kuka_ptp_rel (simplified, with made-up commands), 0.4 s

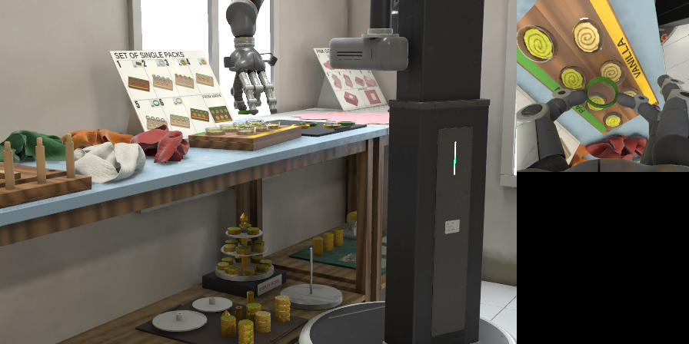R joints -20 35 26 122 -31 38 -127, 362 303 97, -10 0 -100, -99 3 10, 49, tips 0 -39 161, 30 100 173, 0 33 160, -30 101 173. Torso joints 794. Base. Camera -1518 1248 277, 87 -45 -17, -46 -89 -1

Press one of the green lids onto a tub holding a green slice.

PTP_REL {A1 -10.90, A2 3.67, A3 -0.63, A4 -7.75, A5 -0.65, A6 3.62, A7 4.28}
GRIP(33.4)
SET_middle({middle_x 0.0, middle_y 1.0, middle_z 0.7})
SET_ring({ring_x 0.0, ring_y -1.1, ring_z 1.1})
